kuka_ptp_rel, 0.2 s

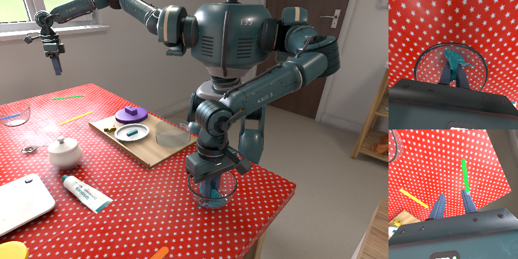R joints 41 123 -76 74 -56 71 3, 120 -736 896, 1 -1 -100, -82 -58 -1, 38. L joints 91 7 -111 59 102 -72 -85, 559 38 770, 1 0 -100, 70 -71 0, 13. Torso joints 293. Base. Camera 983 105 1196, -84 -21 -50, -25 97 0

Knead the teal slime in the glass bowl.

R: PTP_REL {A1 0.10, A2 -0.07, A3 -0.30, A4 0.03, A5 0.05, A6 -0.25, A7 -0.07}
L: PTP_REL {A1 1.17, A2 0.06, A3 -0.87, A4 0.63, A5 1.21, A6 0.15, A7 0.13}
L: GRIP(11.4)
SET_torso({t1 1.7})
